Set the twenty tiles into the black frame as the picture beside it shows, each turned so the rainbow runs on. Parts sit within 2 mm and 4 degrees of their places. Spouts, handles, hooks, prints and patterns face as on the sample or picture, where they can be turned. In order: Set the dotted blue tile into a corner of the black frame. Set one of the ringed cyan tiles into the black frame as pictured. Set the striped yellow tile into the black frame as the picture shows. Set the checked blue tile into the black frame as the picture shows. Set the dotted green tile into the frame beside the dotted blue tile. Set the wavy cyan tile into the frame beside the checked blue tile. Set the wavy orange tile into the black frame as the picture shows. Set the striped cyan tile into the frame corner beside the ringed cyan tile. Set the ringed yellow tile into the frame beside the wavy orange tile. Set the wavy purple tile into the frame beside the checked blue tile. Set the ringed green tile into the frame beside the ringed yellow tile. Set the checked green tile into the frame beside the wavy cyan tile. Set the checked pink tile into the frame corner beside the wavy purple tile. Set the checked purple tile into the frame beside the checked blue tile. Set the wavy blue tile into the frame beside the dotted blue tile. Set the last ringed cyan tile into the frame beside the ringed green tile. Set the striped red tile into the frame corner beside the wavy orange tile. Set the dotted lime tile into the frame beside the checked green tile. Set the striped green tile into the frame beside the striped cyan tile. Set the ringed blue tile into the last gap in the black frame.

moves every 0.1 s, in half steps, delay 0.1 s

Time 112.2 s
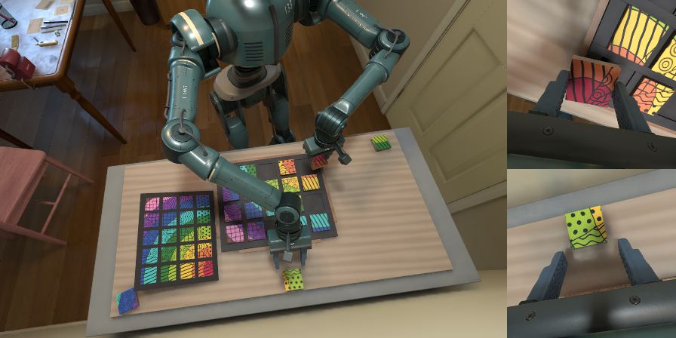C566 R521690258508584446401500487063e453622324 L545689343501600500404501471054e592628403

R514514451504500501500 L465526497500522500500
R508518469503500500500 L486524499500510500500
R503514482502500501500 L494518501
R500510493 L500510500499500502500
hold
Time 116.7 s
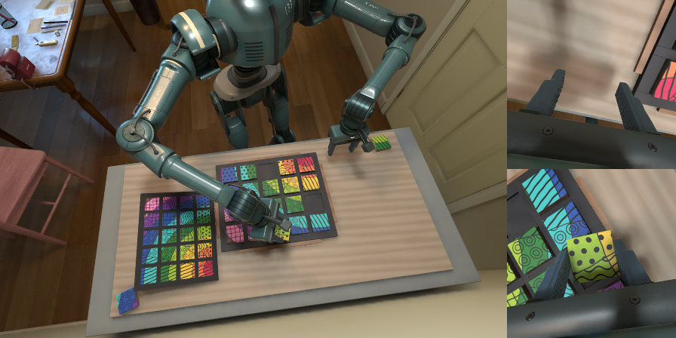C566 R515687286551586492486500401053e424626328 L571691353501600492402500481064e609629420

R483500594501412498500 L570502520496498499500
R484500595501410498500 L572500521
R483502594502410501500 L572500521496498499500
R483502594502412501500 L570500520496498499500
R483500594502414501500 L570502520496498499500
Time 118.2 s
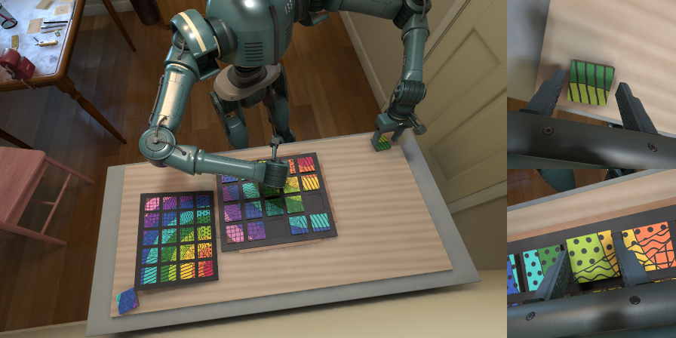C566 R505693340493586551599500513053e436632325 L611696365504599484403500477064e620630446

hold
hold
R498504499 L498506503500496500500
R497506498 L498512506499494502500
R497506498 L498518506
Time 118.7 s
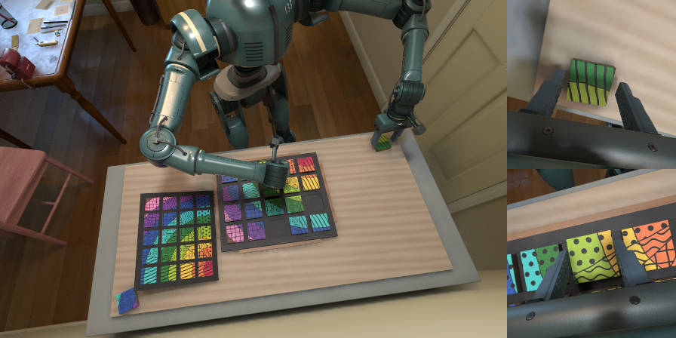C566 R505694340493586551599500513053e436632325 L611697365504599484403500475064e620631447

R498506499 L499518502
R500506500 L500514500
R500508500 L500508500
R500508500
R500512500
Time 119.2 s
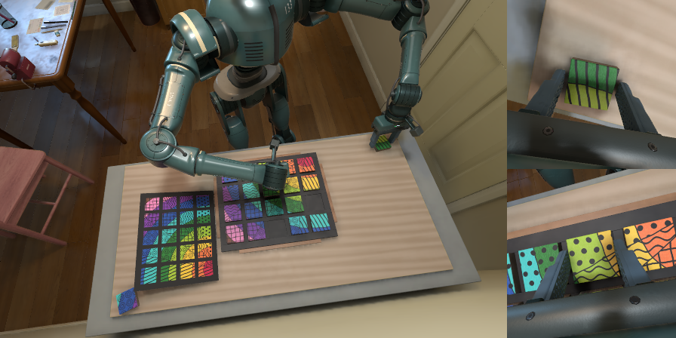C566 R505695340493586551599500513053e436632325 L611700366504598483403500474064e620632447

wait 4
L500500497
hold
hold
hold
R500504500500502500500
R500500500 L501502498
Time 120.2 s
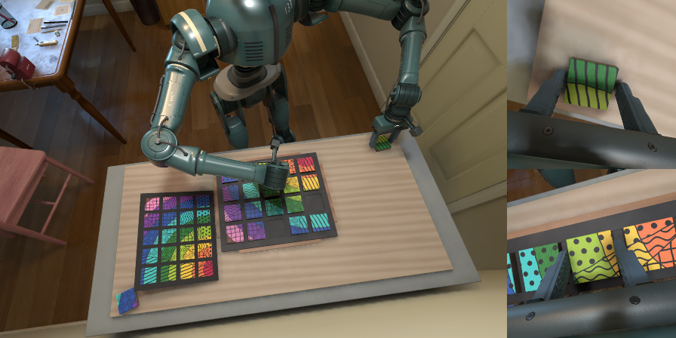C566 R505696340492586551599501513053e437633325 L610700366504598483403500474064e620632447

R500498500500500500500
hold
R500502500
R500506500
R500508500
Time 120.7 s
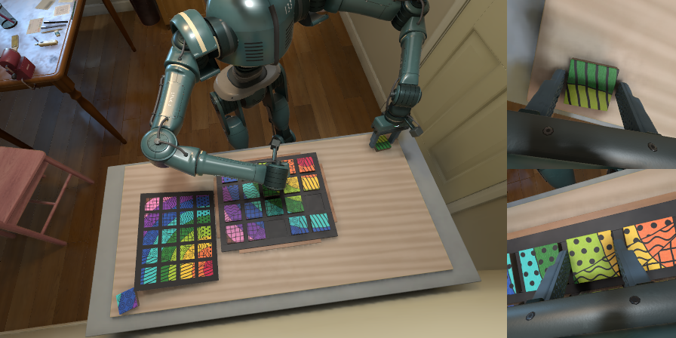C566 R505696340492586551599502513053e437633325 L611700366504598483403500474064e620632447

R500512500
hold
hold
R498504499
R498498499500500500500
hold
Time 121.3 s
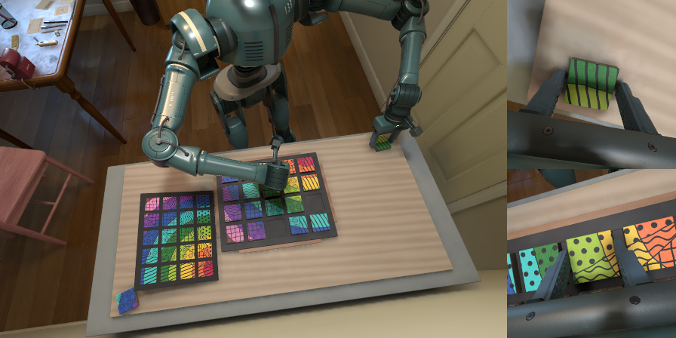C566 R505696340491586551599502513053e437633325 L611701366504598483403500474064e620632447

hold
R500502500 L500498500
R500506500
R500508500
R500510500
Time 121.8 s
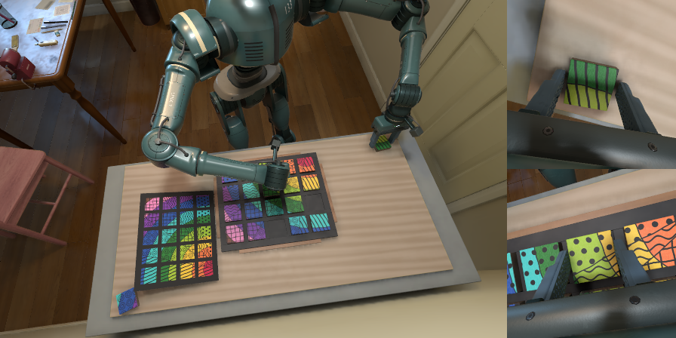C566 R505696340491586551599503513053e437633325 L611700366504598483403500474064e620632447

R500512500
hold
hold
R500504503499500494500
R500498503499500492500
R500498503
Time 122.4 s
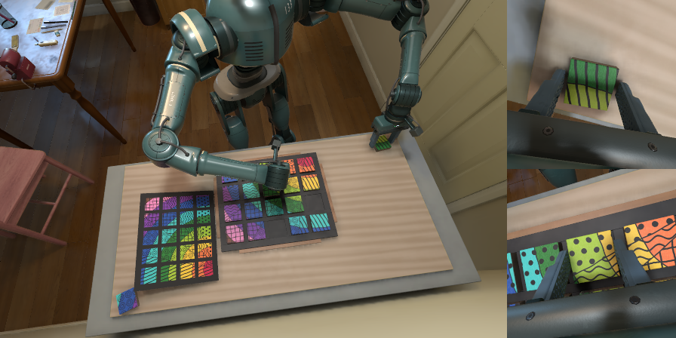C566 R505696340491586551599503513053e437633325 L611700366504598483403500474064e620632447

hold
R500502503
R500506500
R500510500
R500512500
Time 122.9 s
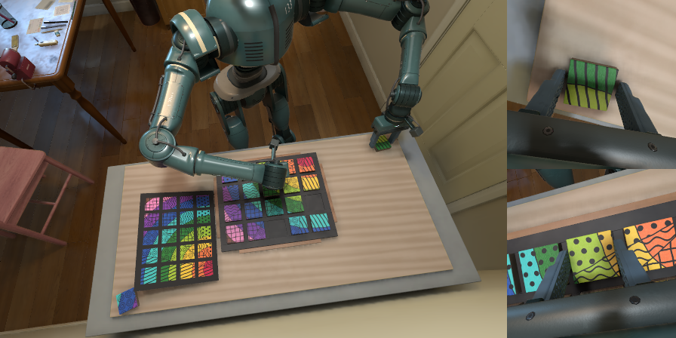C566 R505695340494586551599500512053e436633326 L611700366504598483403500474064e620632447

hold
hold
R500506500
R501500498500500500500
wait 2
R500502500
R500504500e504492498
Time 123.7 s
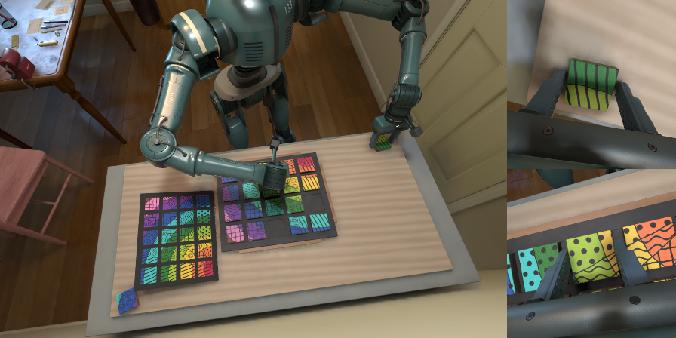C566 R505695340494586551599500512053e436633326 L611700366504598483403500474064e620632447

R500508500e504496498 Le500492497
R500510500
hold
R500506500
hold
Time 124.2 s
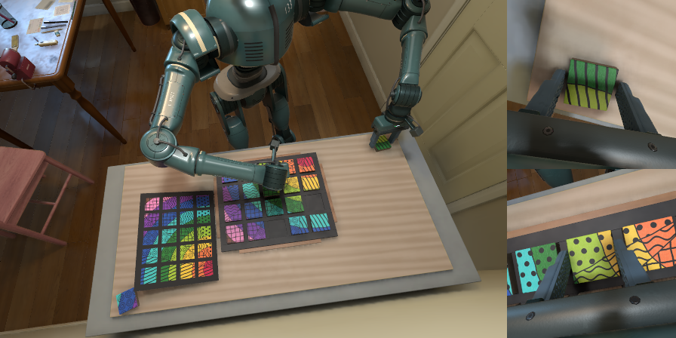C566 R505696340494586551599499513053e436632325 L610700366504598483403500474064e620631447

hold
R500500500500500500500
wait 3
R500500500500500500510 L500500500500500500485
R500500500500500500503
hold
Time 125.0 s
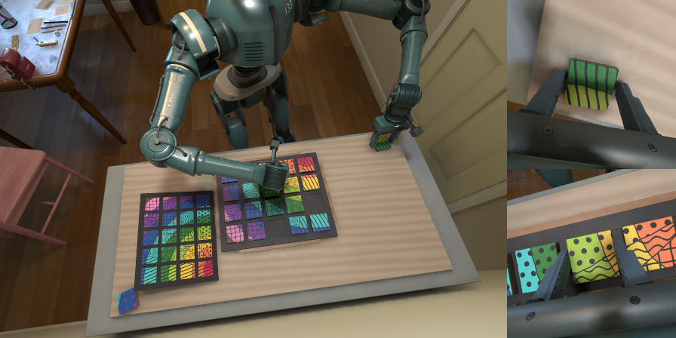C566 R505696340494586551599500513057e436632325 L611700366504598483403500474060e620631447

hold
R500498500 L500496500
R500490500 L500486500
R498480499499500502500 L500474500
R497470498 L497466498
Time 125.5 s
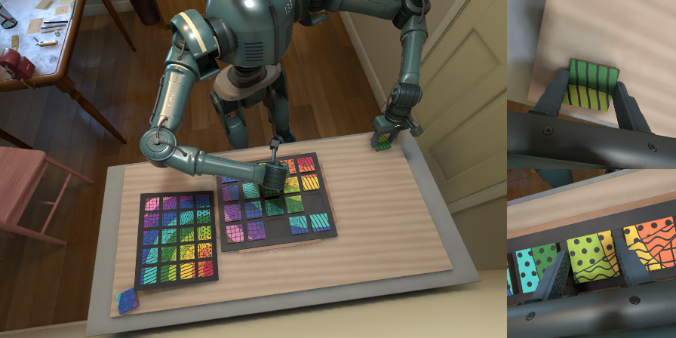C566 R505696340494586551599500513056e436632325 L611699366504599483403500474054e620631447

R496462495494500501507 L488460489501500498500
R492462487488500499500 L469458475
R489466482487500498500 L449464458500502500500
R485470476484500498500 L430476440500504500500
R483474475482500497500 L418488427500504500500
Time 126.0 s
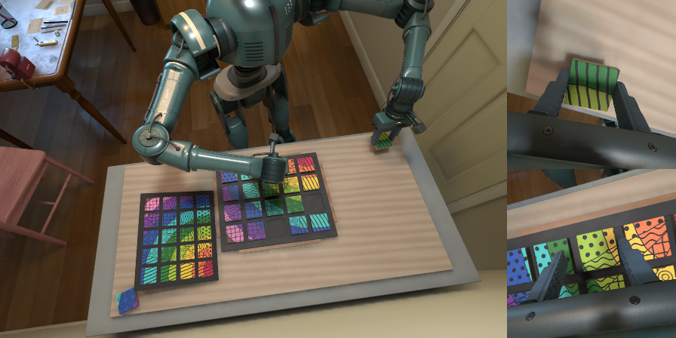C566 R504687337494589545599500512063e433628326 L605690361504599483403500475054e619628442

R483476473480500497500 L406496418498504499500
R481478471481500499500 L402498417498504499500e447494404
R481478471481500499500 L402500417498506499500e437496404
R483478473482500497500 L403498416
R483478473482500497500 L403500416500504500500
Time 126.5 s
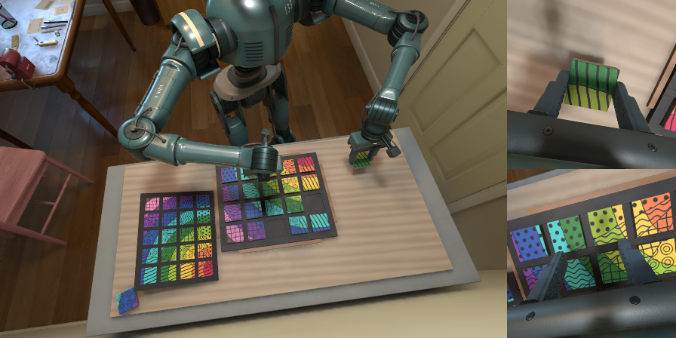C566 R499680330496596529599500512063e427623327 L581688340504599483402500479054e607627417

R483480473481500499500 L403500416498504499500
R480480473481500499500 L402500417498504499500
R482482474481500499500 L407502421497504500500
R482484474482500497500 L416508428497504500500
R485488476482500497500 L432516440498504499500
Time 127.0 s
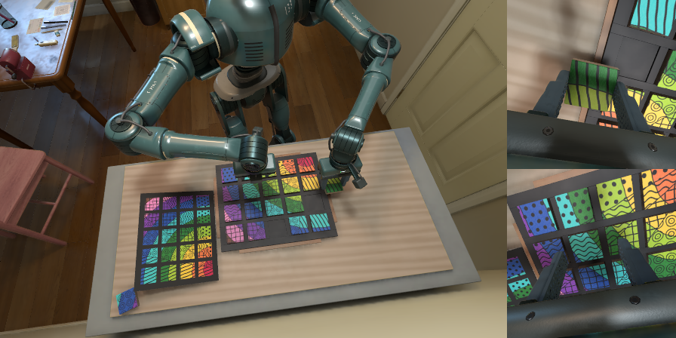C566 R494675323498599513599500512063e421620329 L556688318503599484402500482054e582628396

R488492479484500498500 L455522457498504499500
R492496487488500499500 L475526474
R496500492493500500500 L491526488
L498518496
L501510498
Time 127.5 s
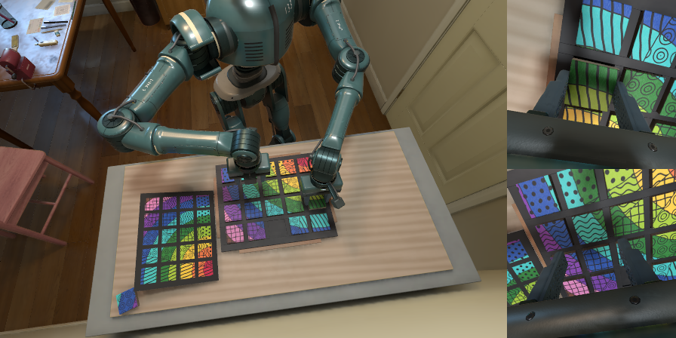C566 R491673319500600501599500512063e417619331 L544694309503598483401500485054e563631389

hold
hold
hold
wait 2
L500500503
hold
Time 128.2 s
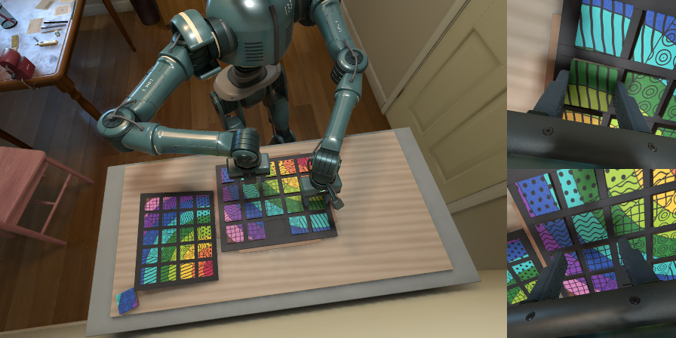C566 R491673319500600500599500512063e417619331 L544696308503598483401500485054e563632389

hold
hold
L500504500500498500500
L500510500
L500512500500498500500
L500510500
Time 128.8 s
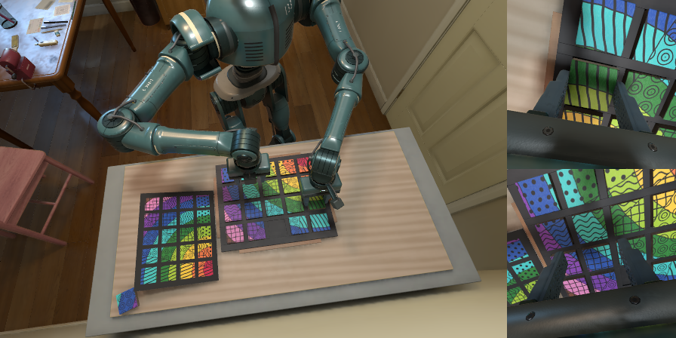C566 R491673319500600500599500512063e417619331 L544697309503598483401500484054e563633389

L500510500
L500510500
L500506500
hold
hold
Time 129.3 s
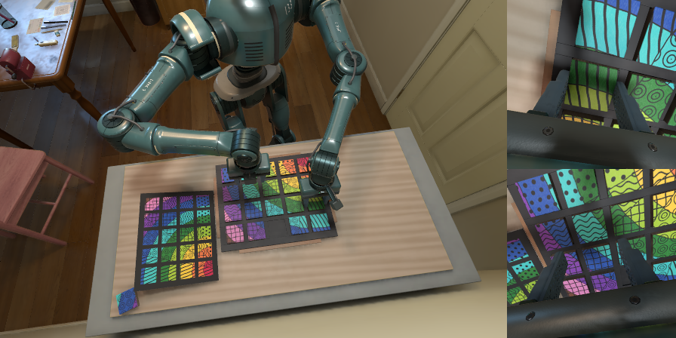C566 R491673319500600500599500512063e417619331 L545699309503598483401500483054e563634389

L500500500500500500510
L500500500500500500503
L500496500
L500486500
L500472500
L500464500
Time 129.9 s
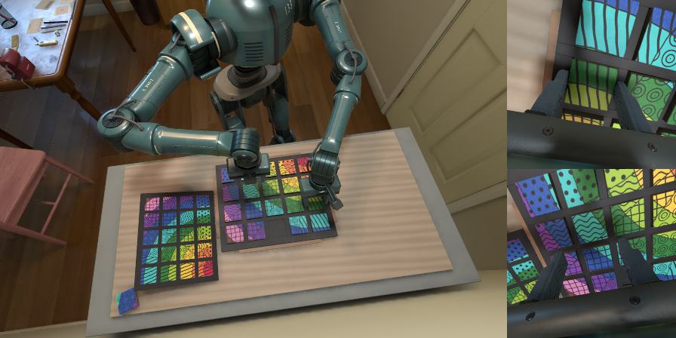C566 R491673319500600500599500512063e417619331 L545698309503598483401500483057e563633389

L502458501500500500507
L502450501
L500446500
L499452502
L499466502
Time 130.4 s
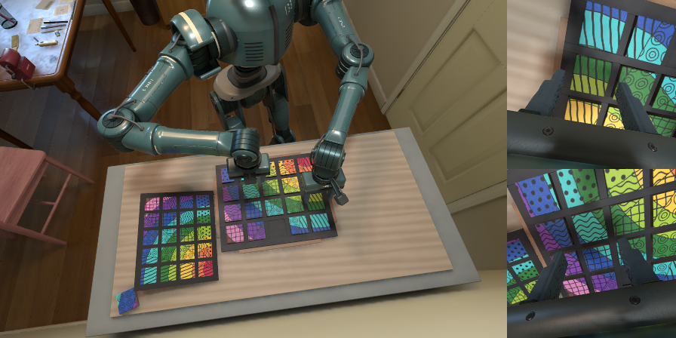C566 R491673319500600500599500512063e417619331 L545686309503598483401500484064e565627389

L500484500
hold
hold
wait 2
L500500500
B498497504
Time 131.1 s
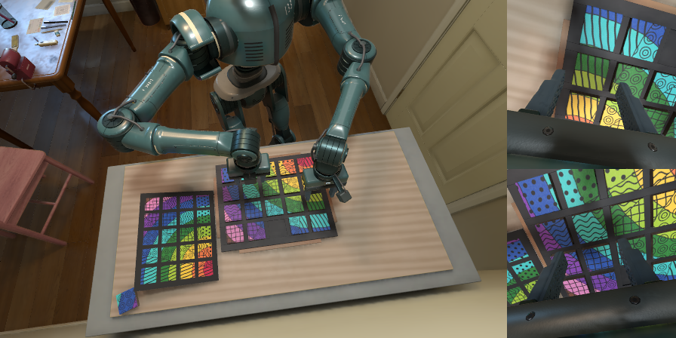C566 R491673319500600500599500512063e417619331 L545682309503598483401500484064e566625389

B494491510
B489484517
B486478523
B482472529
B480468534
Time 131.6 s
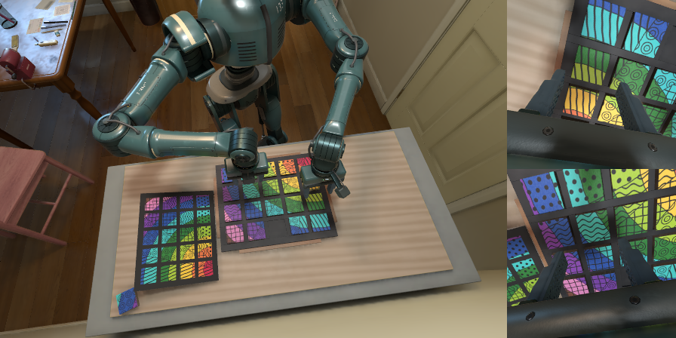C566 R490673319500600500598500518063e415619328 L543681312504598483402500478064e561625393

B478465538
B478463540
B477463540
B478464538
B479467536
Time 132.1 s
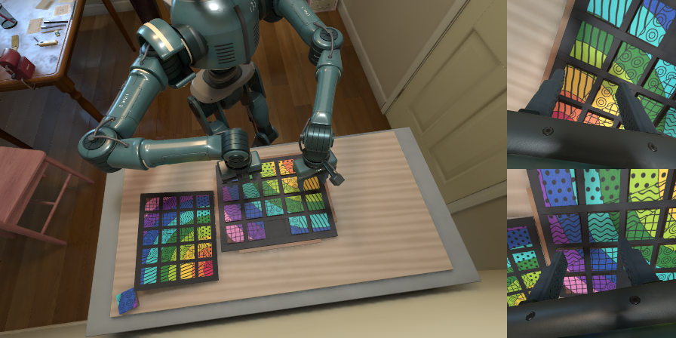C566 R485673318500600500595500531063e410619317 L539682319506598484406500465064e546625401

B481470532
B483475528
B487480522
B491486515
B496493508
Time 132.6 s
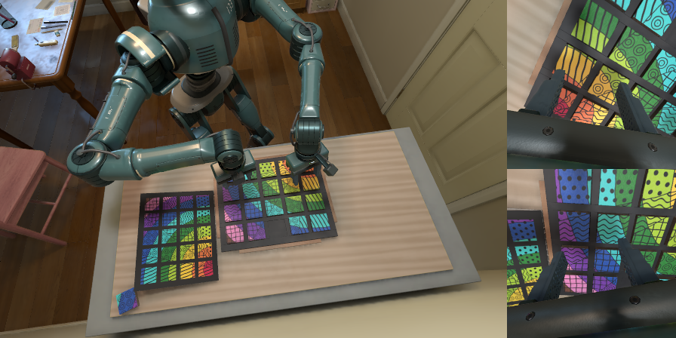C566 R481673318500600500591500541063e407619309 L535681324508598484410500456064e533625407

hold
hold
hold
hold
hold
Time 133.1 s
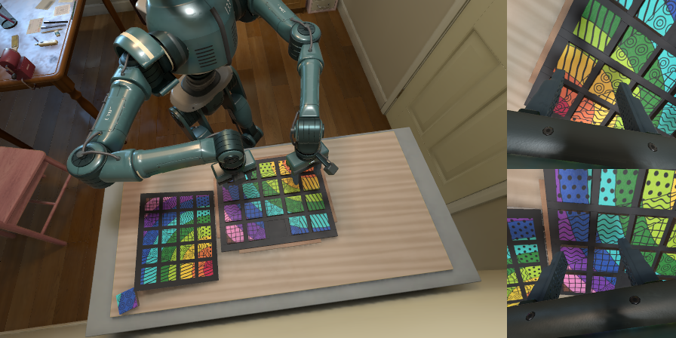C566 R482673318500600500591500541063e407619307 L535681325508598484411500455064e531625408

E490498
E465494
E432489
E402485
E389483
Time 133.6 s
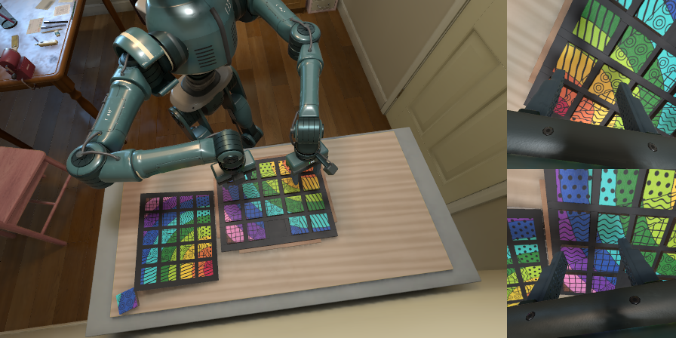C566 R482673318500600500591500541063e407619307 L535681325508598484411500455064e531625408

E396484
E423487
hold
hold
hold
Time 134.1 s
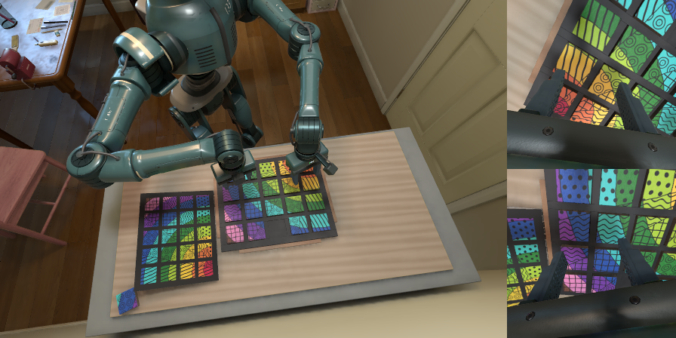C566 R482673318500600500591500541063e407619307 L535681325508598484411500455064e531625408

hold
hold
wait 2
R497490497500502500500 L500490500500500500540
R492478493500506500500 L501478503500500500540
R478472478498514499500 L502468507500500500540
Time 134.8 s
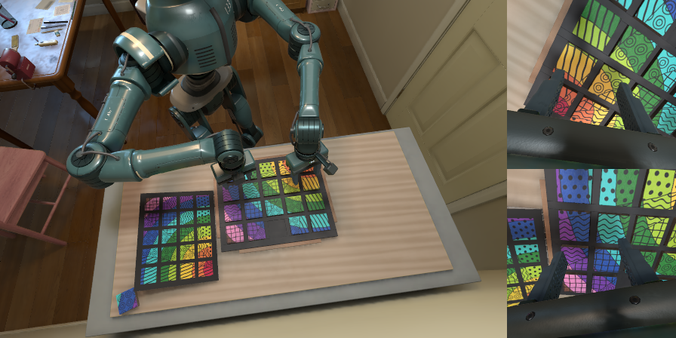C566 R481673318500600500591500541063e407619307 L535681325508598484411500455069e531624408

R462476462496524499500 L505468516502500501532
R444484443496534499500 L512474534
R429492429496540499500 L518482553504500501500
R422496420496544499500 L524490572
R417500416494544500500 L526496583505500504500
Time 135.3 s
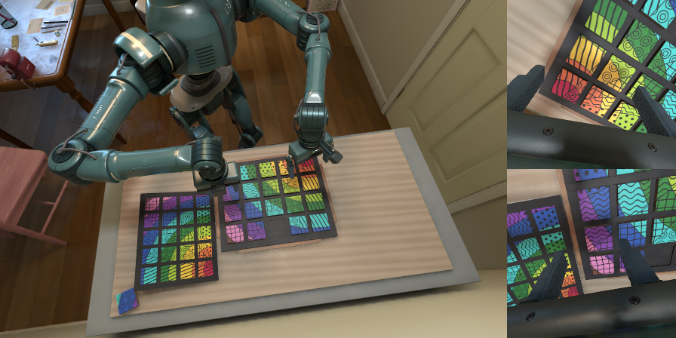C566 R470667306501600498598500518063e395619310 L537674331508599486411500455110e539621414

R415500414493544502500 L529500588
R415500414495544502500 L530502591505500504500
R415500414496544501500 L529504593505500504500
R415500414494542500500 L529502593506500502500
R415500414493542502500 L530502591506500502500
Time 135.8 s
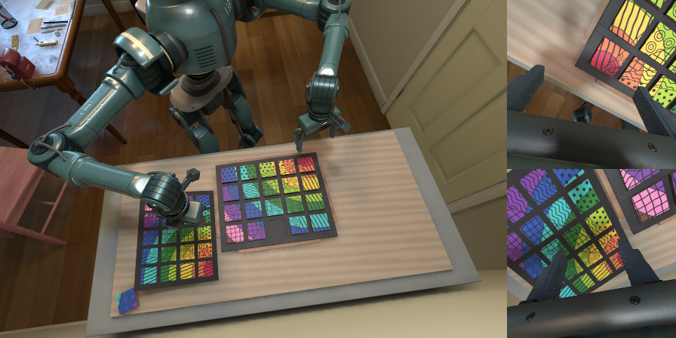C566 R448667284499600494598500478063e380621316 L545673354506599488411500455110e556620433

R415502414495544502500 L530502591506500502500
R417506414495544502500 L530502591505500504500
R415512414494544504500 L530500591505500504500
R415532414494544504500 L530500591507498504500
R417554414494544504500 L528502590
